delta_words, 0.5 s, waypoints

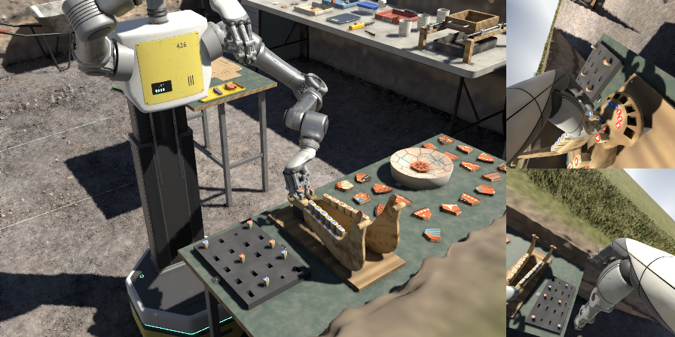R -57 451 1336, 0 100 0, 48 0 -88, 104, tips 9 -10 133, 25 112 135, 7 113 135, -11 113 131. L 111 961 1412, 21 91 -37, 83 4 56, 12, tips 15 -31 134, 16 -70 136, 7 -47 76, -11 -44 70. Base. Camera 1055, -2 52 85, 100 5 0

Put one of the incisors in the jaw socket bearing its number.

R right 0 L left 29 up 39 near 31 tipaway 2 ccw 11 tipleft 9 open 1t500499500i500500500m500500503r500500500 B500500500
